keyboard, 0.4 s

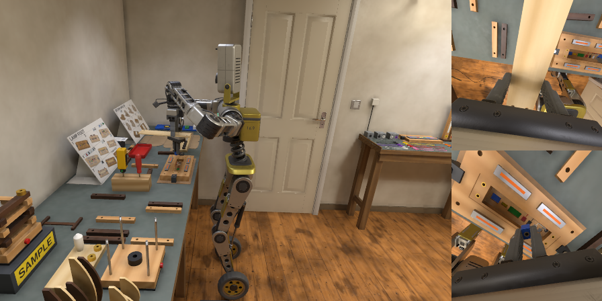R -272 625 1596, 0 100 1, -79 0 61, 15. L -227 400 1281, 0 100 -1, 6 1 100, 57. Base. Camera 742, 2 35 94, 100 -5 0

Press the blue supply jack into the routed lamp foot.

R> d10 f11 s69 q27 x8 L> x10
